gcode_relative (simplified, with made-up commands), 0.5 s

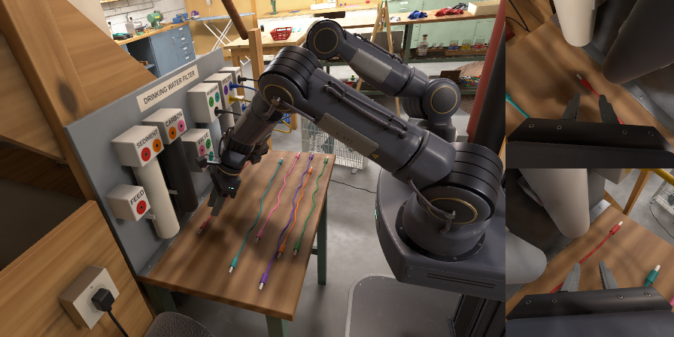R 625 -178 43, 42 -42 -80, -69 -73 2, 35. L 627 102 56, 41 28 -87, 63 -77 5, 35. Base. Camera 213 716 613, 34 -78 -52, -94 -33 -12

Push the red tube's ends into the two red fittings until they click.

T1 G91 G1 X23.7 Y-26.2 Z-2.3 A1.6 B0.5 C-1.0 S35.0
T2 G91 G1 X21.8 Y-11.3 Z-13.7 A4.6 B-2.0 C3.5 S35.0
